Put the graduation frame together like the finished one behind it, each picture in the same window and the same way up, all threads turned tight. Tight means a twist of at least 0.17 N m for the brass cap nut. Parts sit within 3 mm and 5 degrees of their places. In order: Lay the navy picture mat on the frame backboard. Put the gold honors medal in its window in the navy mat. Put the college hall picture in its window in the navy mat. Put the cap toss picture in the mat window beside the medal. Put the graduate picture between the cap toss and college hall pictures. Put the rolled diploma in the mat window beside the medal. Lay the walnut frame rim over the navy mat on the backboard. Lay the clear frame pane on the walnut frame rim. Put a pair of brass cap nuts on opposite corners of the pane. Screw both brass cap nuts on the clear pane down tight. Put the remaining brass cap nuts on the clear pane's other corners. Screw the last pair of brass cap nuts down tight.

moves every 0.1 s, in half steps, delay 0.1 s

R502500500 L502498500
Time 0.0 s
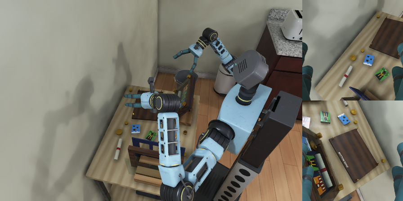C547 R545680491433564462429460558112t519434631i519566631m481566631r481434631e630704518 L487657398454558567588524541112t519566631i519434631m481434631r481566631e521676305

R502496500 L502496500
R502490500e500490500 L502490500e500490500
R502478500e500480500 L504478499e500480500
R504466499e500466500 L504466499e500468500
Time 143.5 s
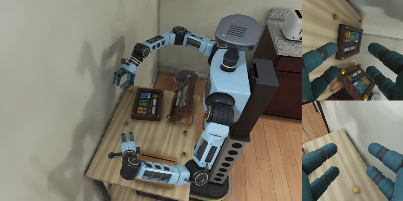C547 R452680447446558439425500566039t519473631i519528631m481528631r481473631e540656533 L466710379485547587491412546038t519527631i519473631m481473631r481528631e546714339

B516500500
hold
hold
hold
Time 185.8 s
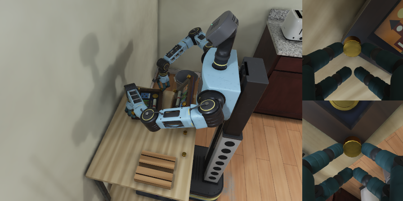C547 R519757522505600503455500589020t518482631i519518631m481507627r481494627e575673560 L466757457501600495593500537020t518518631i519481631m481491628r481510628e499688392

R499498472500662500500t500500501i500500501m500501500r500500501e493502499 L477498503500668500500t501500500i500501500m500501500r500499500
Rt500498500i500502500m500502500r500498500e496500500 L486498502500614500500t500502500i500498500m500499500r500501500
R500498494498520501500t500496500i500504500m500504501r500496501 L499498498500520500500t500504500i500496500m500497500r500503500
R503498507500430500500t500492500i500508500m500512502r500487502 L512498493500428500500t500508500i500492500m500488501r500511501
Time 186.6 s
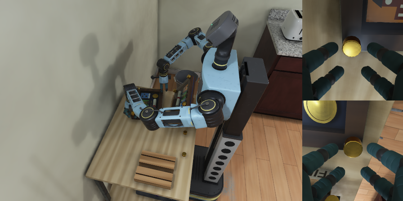C547 R519757520505600501489500599036t518474631i519526631m481521630r481479630e575673559 L465757457500600495600500500037t519526631i519473632m481479630r481522630e498686392

R486496519500336500500m500503501e494492500 L522498511500332500500m500497500e513524505
R484496513500336500500e492488501 L519496516500332500500
R480496508501336502500 L516498517500332500500
R477498503501336502500r500499500 L509498522500334500500
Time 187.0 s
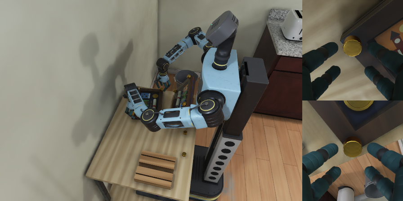C547 R517757524503600504417500556036t518474631i519527631m481525631r481475631e575672560 L468757459504600497563500578037t519527631i519473632m481474631r481525631e499689392

R476498499501336502500 L505500522500334500500
R478498494500336500500 L498498522500334500500
R480498489502336499500 L493498520500332500500
R482498483502336499500e484496498 L488498518500332500500
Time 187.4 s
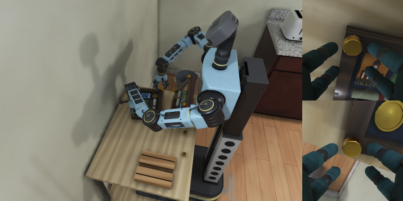C547 R513757524498600504408500462036t518474631i519527631m481526631r481474631e573672559 L469757463505600502468500595037t519527631i519473632m481474631r481526631e502693394

R485498478501336502500e484492498 L484498515500332500500
R488498477501336502500 L483500511500334500500
R494498474500336500500 L479500506500334500500e514514518
R500500474500338500500 L477498501501334502500e515516516
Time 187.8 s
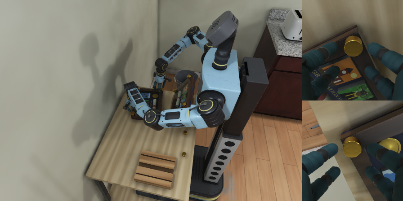C547 R510757521495600501470500405036t518474631i519527631m481526631r481474631e571671559 L466757466502600505406500535037t519527631i519473632m481474631r481526631e503694397

R507500474500338500500 L476498495501332502500
R511498474501338502500 L478498489500332500500
R514498477501336502500 L482500483500332500500
R518500482501336502500 L485500480500334500500
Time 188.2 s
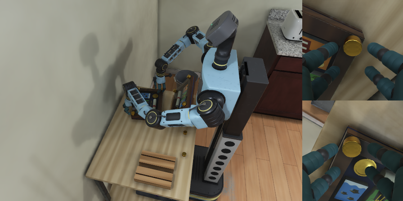C547 R511757517495600497553500415036t518474631i519527631m481526631r481474631e570670559 L462757465498600504414500449037t519527631i519473632m481474631r481526631e505697398

R523500486500336500500e496494500 L488502477501334502500
R524502490500336500500t500505500i500494500m500495500r500504500e496488502 L494502474500334500500t500495500i500506499m500504500r500496500
R526500496500336500500 L498500475500332500500
R523500497500362500500t500505500i500494500m500495500r500504500 L502500478500358500500t500495500i500506499m500504500r500496500
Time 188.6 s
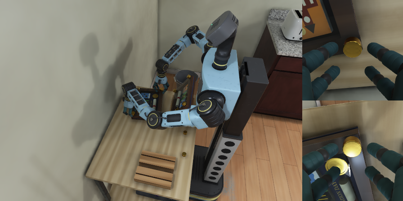C547 R514757515499600495599500487031t518477631i519524631m481524631r481476631e570669559 L460757462495600501485500401032t519524631i519476631m481476631r481524631e507699398

R514498498500408500500t500505500i500494500m500495500r500504500 L502498484500406500500t500495500i500505500m500504500r500496500
Rt500504500m500496500r500504500 Lt500495500i500504500m500504500r500496500
R504498498t500501500r500504500 Lm500504500r500496500
Rt500503499i500494498m500496499r500503499 Lt500498499i500504499m500503499
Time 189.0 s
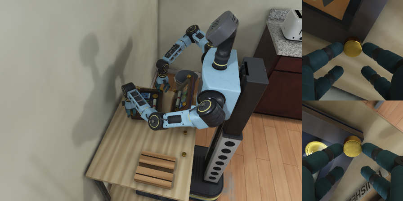C547 R516757515502600495594500535022t518481631i519519632m481519631r481480631e570669559 L460757460495600498535500406022t519519631i519480631m481480631r481520631e508701399

Rt500508497i500486495m500489496r500510497 Lt500493497i500511496m500509497r500491497
Rt500513495i500480491m500483492r500516493 Lt500489496i500518493m500515494r500485494
R497498497501524502500i500480491m500485493 L501500502501524502500t500488495i500519492m500515494r500485493
R490498496501566502500t500513496i500479492m500490496r500510496 L501498508501568502500t500487495i500520492m500511495r500489495
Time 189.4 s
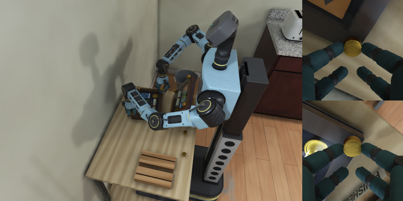C547 R516757515502600495593500537019t518482630i519518631m481506626r481492627e570669559 L460757460495600498537500407019t519518630i519482631m481491627r481508627e508701399

R483498496500608500500i500480492m500495498r500505498 L502498514500610500500m500506498r500494498
R480498499500634500500t500512496i500481493m500496499r500504499 L503498518500638500500t500487496
R479498502500644500500t500510497i500483494m500498500r500502500e492506497 L506498519500648500500i500520492
R481498506500648500500t500507498i500486495m500501501r500499501e493500499 L512498519500652500500
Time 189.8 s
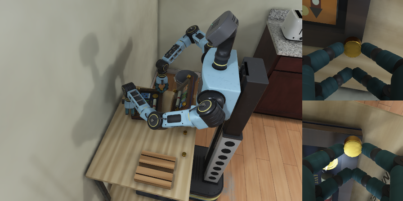C547 R514757515499600494599500484019t518483631i519518631m481505627r481492627e570670559 L460757462495600501483500401019t519517630i519482630m481494627r481506627e506698398

R483498511500650500500t501506498i500489496m500503501r500497501 L516498517500652500500t500488496i500519493m500504498r500496498
R486498514500650500500t501504499i500491498m500505502r500495502 L519498514500654500500t500489496i500517494m500503499r500498499
R490498517500650500500i500493498m500506502r500494502 L522498511500654500500t500490497i500515495m500501500r500499500e493488499
R495498519500650500500t500503499i500494498m500506502r500495502 L524498505502654499500t500491497i500513495m500499500r500501500e494492496
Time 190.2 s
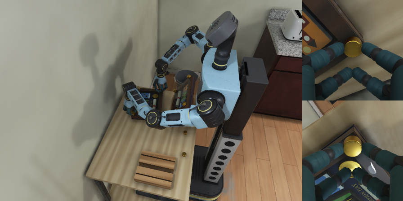C547 R511757517496600496566500425020t519482631i519518631m481508628r481490628e570670559 L462757465497600504423500437019t519518631i519482631m481494627r481506627e505696398

R498498520500650500500r500496501 L526498500502654499500i500513495m500499500r500501500e493494494
R502498521500650500500t500505499i500493498m500501500r500499500 L526498496502654499500t500492498i500511497m500498501r500502501
R506498519500650500500t500507498i500489496m500496498r500504498 L525498492500654500500
R511498517500650500500t500509497i500485495m500492497r500508497 L523498488500654500500t499491497i500513496m500501500r500499500
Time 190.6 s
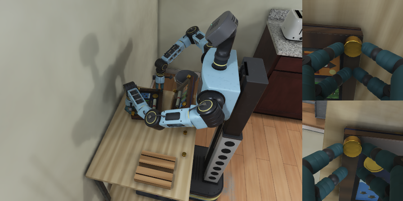C547 R510757520495600500492500400021t518482631i519518631m481513630r481485630e571671559 L465757466501600505401500514020t519518631i519482631m481492627r481508627e504695397

R515498516500650500500i500486495 L521498483500654500500i500512496m500501500r500499500
R518498512500650500500m500497499r500503499e507502501 L518498480500654500500t500493497i500510496m500499500r500501500
R521498509500652500500t500507497i500489496m500501500r500499500e507502501 L514498477502654499500t500494498i500509497m500496501r500503501
R524498505500652500500t501506498i500491497m500503501r500496501e507500501 L509498475500654500500t500495499i500508498r500504502
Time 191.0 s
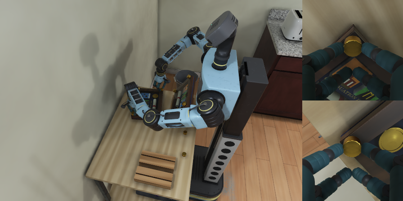C547 R512757524496600504423500436020t518482631i519518631m481506627r481491627e573672559 L468757464504600503443500582020t519518631i519482631m481492628r481508628e502693395

R526498500500652500500t501505499i500492498m500505502r500495502e507500501 L504498472500652500500t500493498i500511496m500499500r500501500
R524498496500650500500t501507499i500489497m500501501r500499501 L498500475500654500500t499491497i500514495m500504498r500496498
R523498493500650500500t500510497i500485495m500496499r500505499 L494500474500654500500m500504499r500496498
R521498489500650500500t500508497i500486495m500496499r500504499 L489498479500654500500i500513495
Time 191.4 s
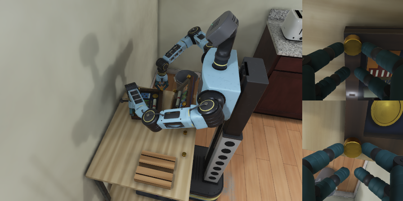C547 R515757524500600505401500511020t518482631i519518632m481510628r481488629e574672560 L469757460505600499520500598019t519518631i519482631m481490628r481510628e500691393

R521500487500650500500t500504499i500493498m500499500r500501500 L485498480500654500500t500496499i500507498m500499500r500501500
R517498484500650500500t500499500i500501500m500503501r500497501 L482498483500654500500t501500500i500501500r500502501
R515500483500626500500t500497500i500502500m500505501r500494501 L485498489499630498500t500503500i500498500m500496501r500504501
R508498488500584500500t500495500i500504500m500507501r500493501 L491498493500586500500t500504500i500496500m500494501r500506501
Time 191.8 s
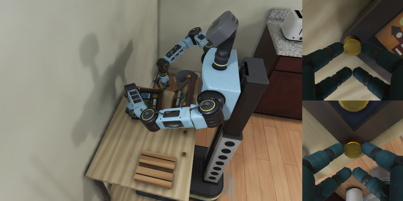C547 R518757522504600503446500584022t518481631i519520632m481508628r481490629e576673560 L467757457502600495590500543022t519519631i519481631m481491627r481509628e498687392

Rt500492500i500508499m500513501r500489501 Lt500508500i500493500m500489502r500512502
R502498495t500494500i500506499m500513502r500490501 Lt500506500m500488502r500512502
R501498497500506500500m500510502r500492502 Lt500503500m500490502r500510502
Ri500501500m500506501r500495501 Li500499500m500493502r500507502
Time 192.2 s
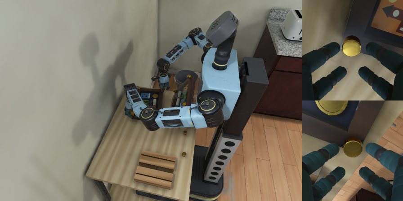C547 R519757521505600502471500596036t518474631i519526631m481521630r481479630e576674559 L466757457501600495599500517035t519526631i519474631m481480629r481520630e498686392

Rm500504501r500497501
Rr500498500 Lm500497501
R502500499500490500500i500499500 L504500498500484500500r500502500e504510505
R501502502500472500500r500499500 L506504500500454500500
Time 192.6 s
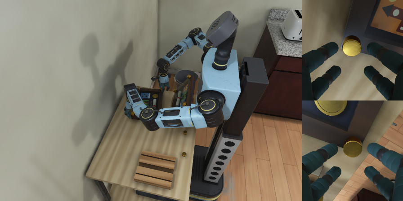C547 R519757521505600501472500596037t518473631i519527631m481525631r481475631e576674560 L466757457501600495599500517036t519526631i519474632m481475631r481525631e498686392

R502504504500466500500t500512500i500488500m500488500r500511500e493498499 L509504501500442500500t500488500i500513500m500512500r500488500
R502502504500472500500i500488500 L508504499500452500500r500488500
Ri500491500m500491500r500508500 Lt500492500i500509500m500508500r500491500
Rt500509496i500486494m500486494r500513495 L504500498t500491496i500515493m500514494r500487494
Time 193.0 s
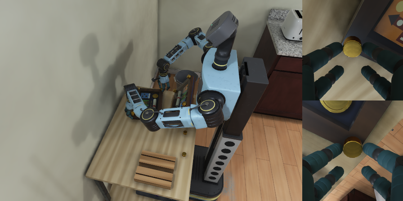C547 R519758522505600502459500591022t518481632i519519632m481518631r481482631e575673560 L466758457502600495592500539021t519518631i519481632m481482631r481518631e499688392

Rt500521489i500468482m500471483r500528484 Lt500479489i500533481m500529483r500472483
Rt500531481i500455467m500462470r500539471 Lt500470481i500545466m500539470r500462470
R501498497500508500500i500456467m500470475r500531475 L501498497500508500500t500470482i500545466m500531475r500469476
R501498493500524500500t501527485i500459472m500474481r500527481 L498496496500524500500t500469482i500546465m500531475r500469476
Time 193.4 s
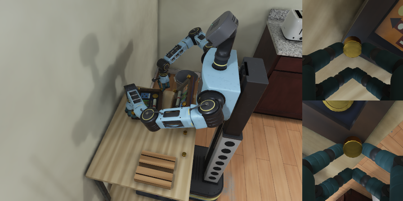C547 R519758522505600502456500590017t518483630i519517631m481504626r481494626e575673560 L467758457502600495590500543018t519516630i519482631m481495626r481505626e499688392

R501496493500536500500t501529483i500456467m500471477r500530476 L496496495500536500500
R503496490501544502500 L494496496500544500500
R503496492501540502500 L494496496502538499500
hold
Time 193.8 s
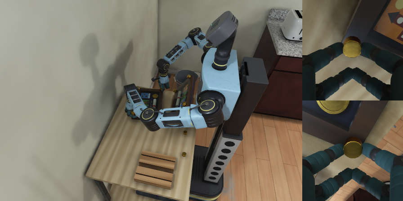C547 R519758521505600501472500596017t518484630i519517631m481504626r481495626e575673560 L466758457502600494596500527017t520516630i519483631m481495626r481505626e499687392

hold
L501496497501506502500
hold
hold
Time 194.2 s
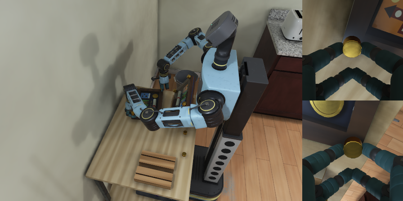C547 R519758521505600501480500598017t518484630i519517631m481504626r481495626e576674560 L465758457501600495598500519017t520516629i519483631m481495626r481505626e498687392

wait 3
R502494499 L501494497
hold
hold
R503494497500510500500 Lt498470483i501546464
R503494497500518500500
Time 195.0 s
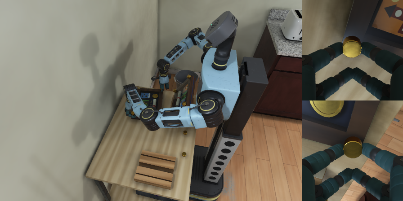C547 R519758521505600501480500598017t518484630i519517631m481504626r481495626e576674560 L465758457501600494598500519017t520516629i519483631m481495626r481505626e498687392

R502494495500526500500
R502496495500528500500 L502494495
hold
R503496497501514502500
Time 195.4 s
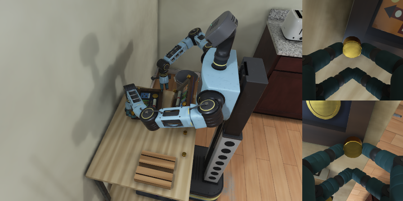C547 R519758520506600500492501600017t518484630i519517631m481504626r481495626e576674559 L465758457501600494598500519017t519516630i519483631m481495626r481505626e498687392

hold
hold
hold
hold
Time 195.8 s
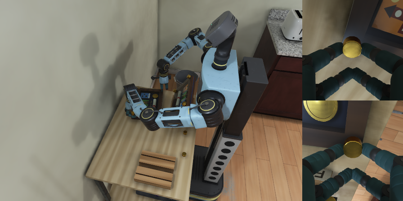C547 R519758520505600500496500600017t518484630i519517631m481504626r481495626e576674559 L465758457501600494598500519017t519516630i519483631m481495626r481505626e498687392

R504494498502508499500
R503494497502516499500
R502496495500522500500
R502496495500522500500
R503496497501518502500
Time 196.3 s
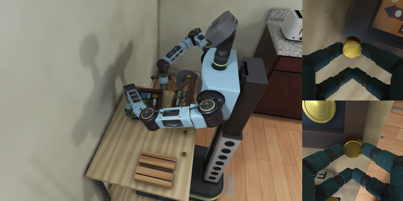C547 R519758520506600500504500600017t518484630i519517631m481504626r481495626e575674559 L465758457501600494598500519017t519516630i519483631m481495626r481505626e498687392

hold
hold
hold
R504494498500502500500
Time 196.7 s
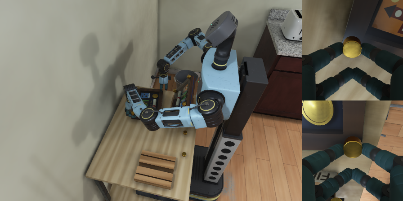C547 R519758520505600499508500600017t518484630i519517631m481504626r481495626e576674559 L465758457501600494598500519017t519516630i519483631m481495626r481505626e498687392

Rt501529484i500456466
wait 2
R503496497501510502500
R503496497501516502500
R502496495501522502500 Lt500470484i500547463
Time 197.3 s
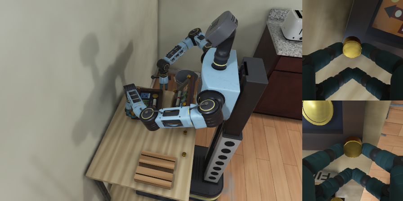C547 R519758519505600499511500599017t518484630i519517631m481504626r481495626e576674559 L465758457501600494598500519017t519516630i519483631m481495626r481505626e498687392

R502496495500524500500
hold
R503494497500512500500
hold
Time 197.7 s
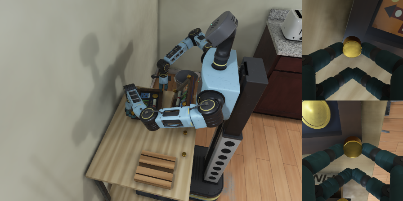C547 R519758519505600499520500598017t518484630i519517631m481504626r481495626e576674559 L465758457501600494598500519017t519516630i519483631m481495626r481505626e498687392

hold
R502496499
hold
Rt500522489i500464477m500477484r500524484 Lt499477489i500539475m500525483r500475483
Rt500508497i500486494m500492495r500509495 Lt500492497i500515494m500509495r500491495
Rt500499500i500501500m500501500r500499500 Lt500501500i500499500m500499500r500501500
Rt500497500i500503500m500503500r500497500 Lt500503500i500497500m500497500r500503500
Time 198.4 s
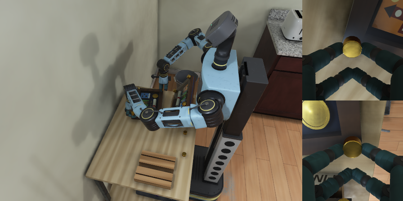C547 R519758519505600499521500598019t518482630i519517631m481505626r481494626e576674559 L465758457501600494598500518019t520517630i519482632m481494627r481506626e498687392

Rt500496500i500505500m500504500r500495500 Lt500504500i500496500m500496500r500504500
Rt501491500i500510500m500514503r500486503 Lt499510500i500491499m500486502r500514502
Ri500507500m500516504r500485504 Lt499509501i500493500m500484504r500516504
Rt500496500m500515503r500487503 Lt499504501m500486504r500514504
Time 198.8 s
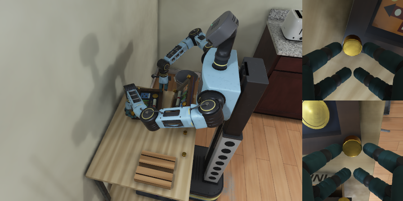C547 R520758519505600499521500598030t518477630i519523631m481511627r481488627e576674559 L465758457501600495598500518029t519523630i519477632m481489627r481511627e498687392

Rm500509502r500492502 Li500499500m500491502r500509502
Rm500506501r500495501 Lm500495501r500505501
Rt500501501m500503501
Lm500498500
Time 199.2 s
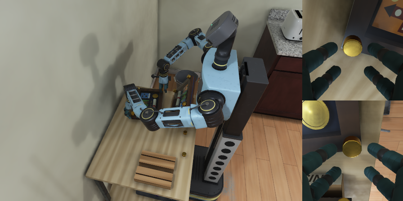C547 R519758519505600499521500598038t518472630i519527631m481525630r481475631e576674559 L465758457501600495598500518037t518527631i519473631m481475631r481525631e498687392

Lr500501500
Rr500499500
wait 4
R501500497 L501500497
hold
hold
hold
R502498499500482500500t500501500i500499500r500501500 L504498500500486500500t500499500i500502499m500501500r500499500
R501498502500464500500t500507500i500494500m500494500r500506500 L505498502500474500500t500494500i500507500m500506500r500495500
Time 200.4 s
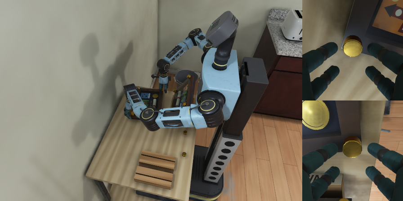C547 R519758519505600499521500598038t518473631i519527631m481527631r481473631e576674559 L465758457501600495598500519037t518527631i519473631m481473631r481527631e498687392

R501498502502464499500t500513500i500488500m500488500r500512500 L505498502500472500500t500488500i500512500m500512500r500489500
Rt500512500i500488500m500488500r500512500 Lt500488500i500512500m500512500r500489500
Rt500506499i500495500m500495500r500505500 Lt500497499i500505499m500504499r500496499
R502500499t500500499i500500499m500495500r500505500 Lt500486493i500523489m500520491r500480491
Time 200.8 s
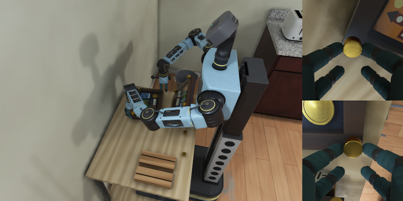C547 R519758519505600500505500600021t518483632i519520632m481516631r481484631e575674559 L466758457502600495595500531021t518518632i519481632m481484631r481517631e499687393

Rt500514494i500480492m500483493r500516493 L501500497t500475485i500539475m500534478r500466478
Rt500526487i500463480m500468481r500532481 Lt500469482i500544467m500537472r500462472
Rt500535479i500453466m500461468r500539468 Lm500528478r500472478
R502498499501502502500t500534480m500468474r500532474 L501496497502502499500t501469482i500545466m500529477r500471477
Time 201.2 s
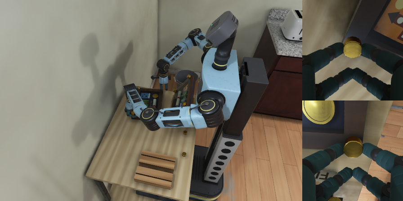C547 R520758520506600500504500600018t518484631i519518631m481505627r481495627e575675559 L466758457502600495595500531017t518516630i519483631m481495625r481505625e499688393

R501496497501514502500e496494500 L498496496502516499500
R500496496501530502500m500469474 L497496497502530499500
R500496494500542500500 L497496497500540500500
R499496492500544500500 L495496498500542500500
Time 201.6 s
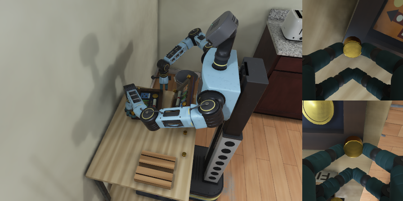C547 R519758519505600500512500599017t517485630i519518631m481504627r481495627e575674559 L465758457502600495597500522017t519516630i519483631m481495625r481505625e498687393

R500496494500534500500 L497496497500532500500
hold
hold
hold
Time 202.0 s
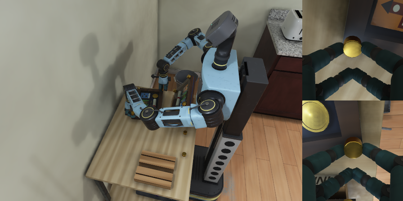C547 R519758518505600499528500596017t517485630i519518631m481504627r481495627e575674559 L465758457501600494600500507017t520516630i519483631m481495625r481505625e498686393

hold
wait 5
R503496497500510500500 L503496497501506502500t498470483i501545466r500471478
R503496497500516500500t502532481i499454465 L501496497503512501500i501545466
R502496495500522500500 L501496497502516499500i501545466
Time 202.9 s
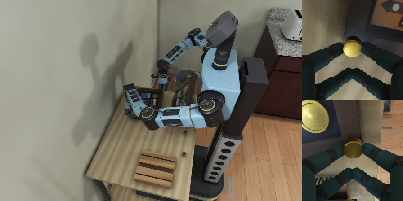C547 R519758518505600498529500596017t517485630i519518631m481504627r481495627e575674559 L465758457500600494600500506017t520516630i519483631m481495625r481505625e498686393

R502496495501522502500 L501496497502516499500i502545465
Ri499454465 L501496497500512500500i502545465
Ri499454465 Li502545465
Ri499454465 Li502545465
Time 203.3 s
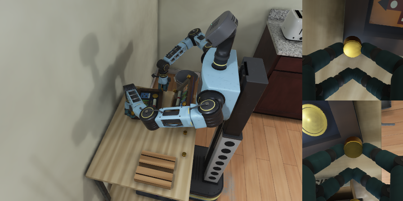C547 R519758518505600498539500592017t518484630i519518631m481504627r481495627e575674559 L464758457500600495600500498017t519516630i519483631m481495625r481505625e498686393

R502498499500504500500i499454465 Li502545465
Ri499454465 Li502545465
Ri499454465 Li502545465
Ri499454465 Li502545465
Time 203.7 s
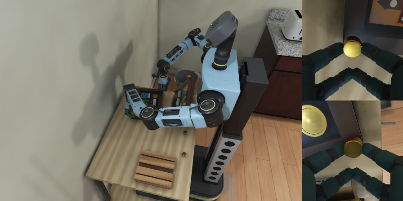C547 R519758518505600498540500592017t518484630i519518631m481504627r481495627e575674559 L464758457500600494600500498017t519516630i519483631m481495625r481505625e498686393

R501496497500506500500i498454465 L503496497502508499500i502545465
R501496497500510500500i498454465 L501496497502512499500i502545465
R501496497500516500500i498454465 L501496497502516499500i502545465
R499496498501516502500i498454465 L501496497500518500500i502545465
R499496498501512502500i498455465 Li502545465
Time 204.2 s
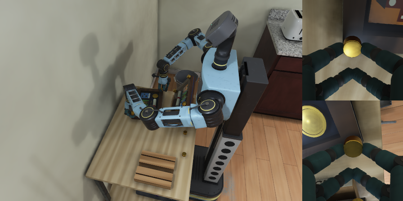C547 R519758518505600498545500589013t518488629i519517631m481505627r481495627e575675559 L464758457500600495600500493017t519516630i519483631m481495625r481505625e498686392

Rt501527484i498456466m500470475r500531475 Li502545465
Rt501526486i498456468m500471477r500530477 Lt500471484i502546464
Rt501525486i498457469m500471478r500529478 Li502546464
Ri498457469m500472478r500528478 Li502546464
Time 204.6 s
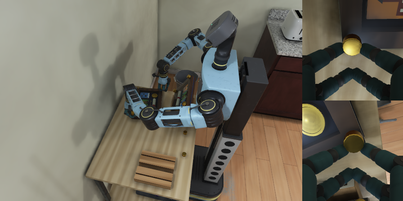C547 R519758518505600498548499588013t518488629i519517631m481505627r481495627e575675559 L464758457499600494599500488016t518516629i519483631m481495625r481505625e498686393

Rt501524487i498458470m500473479r500528479 Li502545464
Rt501518491i498466480m500479486r500522486 Lt500477489i502538476m500523484r500477484
Rt500506497i499487495m500492496r500508496 Lt500492497i501514494m500509495r500491495
Rt500499500i500501500m500501500r500499500 Lt500501500i500499500m500499500r500501500
Rt500497500i500503500m500503500r500497500 Lt500503500i500497500m500497500r500503500
Rt500495500i500505500m500504500r500496500 Lt500505500i500496500m500496500r500504500
R501498497t501484501i500515500m500518503r500483503 Lt500514501i500490500m500484503r500516503
Rt501485501i500513500m500519503r500481503 Lt500511501i500489499m500482504r500518504
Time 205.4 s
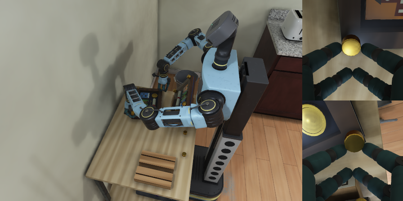C547 R519758518504600498548500588020t518484630i519521631m481508627r481492627e575674559 L464758457499600495599500488024t518519630i519478631m481492626r481508626e498686393

Rt501490501i500506500m500517503r500483503 Li500493500m500483504r500516504
Li500498500r500510503
Rm500505501r500495501 L501498497m500494501r500506501
Rm500503500r500497500 Lr500504501
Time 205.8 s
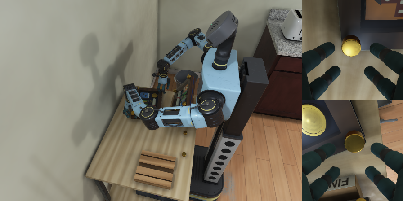C547 R519758518504600498548500588044t519470631i519531631m481528631r481472631e575675559 L464758457499600495599500488044t518530631i519469631m481473630r481527631e498686393

Rr500498500
Lm500498500
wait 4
L501500497
hold
hold
hold
